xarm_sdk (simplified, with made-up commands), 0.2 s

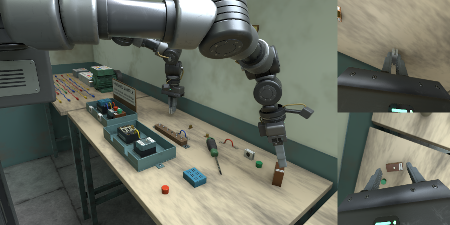R 704 -378 910, 22 -26 -94, -76 -65 0, 68. L 664 225 866, 0 0 -100, -45 89 0, 12. Camera 125 -730 1272, 44 82 -36, 88 -47 2
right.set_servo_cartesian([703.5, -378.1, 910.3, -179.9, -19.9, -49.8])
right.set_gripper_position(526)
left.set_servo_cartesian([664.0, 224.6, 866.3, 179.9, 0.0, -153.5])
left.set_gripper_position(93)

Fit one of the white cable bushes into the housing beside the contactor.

right.set_servo_cartesian([703.2, -378.0, 910.6, -179.9, -19.9, -49.8])
left.set_servo_cartesian([633.8, 211.6, 890.1, 179.9, -0.1, -162.5])
left.set_gripper_position(0)
